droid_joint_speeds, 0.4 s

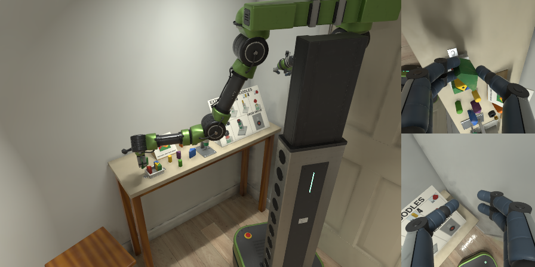R joints -12 -4 144 14 -82 108, 521 -157 1222, 72 -26 -64, -34 -94 0, 28, tips 0 -23 145, 12 22 147, -12 22 147. L joints 89 19 71 57 -83 96, 221 736 924, 30 2 -95, 94 15 30, 25, tips 0 21 145, 12 -21 147, -12 -22 147. Torso joints 758. Base. Camera -1003 625 1791, 84 -15 -51, -19 -98 -3

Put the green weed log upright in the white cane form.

[0.00, 0.00, 0.00, 0.00, 0.00, 0.00, 0.78, 0.000, 0.000, 0.000, 0.000, 0.000, 0.000, 0.000, 0.000, 0.000, -0.03, 0.07, -0.11, -0.08, -0.52, -0.36, 0.92, 0.000, 0.000, 0.000, 0.000, 0.000, 0.000, 0.000, 0.000, 0.000, 0.000, 0.000, 0.000, 0.000]
